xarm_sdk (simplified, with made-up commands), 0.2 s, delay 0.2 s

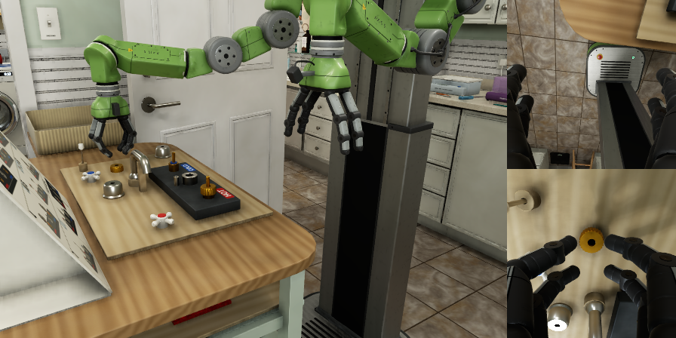R 547 -370 71, 0 0 -100, -100 -1 0, 27, tips 18 -22 146, 18 21 146, -18 21 147, -18 -21 147. L 336 193 199, 0 0 -100, 0 -100 0, 126, tips 18 74 147, 18 -74 147, -18 -74 147, -18 74 147. Base. Camera 906 719 406, -58 -75 -34, -79 61 1
right.set_servo_cartesian([547.3, -370.0, 71.3, 179.8, 0.0, -89.5])
right.set_gripper_position(182)
right.move_thumb(18.2, -21.8, 146.5)
right.move_index(18.4, 21.2, 146.4)
right.move_middle(-18.4, 21.5, 146.5)
right.move_ring(-18.4, -21.5, 146.6)
left.set_servo_cartesian([336.3, 192.9, 198.5, -179.9, 0.1, 0.0])
left.set_gripper_position(850)
left.move_thumb(18.4, 74.0, 146.6)
left.move_index(18.4, -74.1, 146.5)
left.move_middle(-18.4, -74.1, 146.5)
left.move_ring(-18.4, 74.1, 146.5)
base.move(0.0, 0.0, 0.0)

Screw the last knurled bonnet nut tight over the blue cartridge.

right.set_servo_cartesian([547.7, -369.9, 36.7, 179.8, 0.0, -89.5])
right.move_thumb(18.4, -22.5, 146.4)
right.move_index(18.4, 21.9, 146.3)
right.move_middle(-18.4, 22.0, 146.2)
right.move_ring(-18.4, -21.9, 146.5)
left.set_servo_cartesian([336.7, 193.0, 198.5, -179.9, 0.1, 0.0])
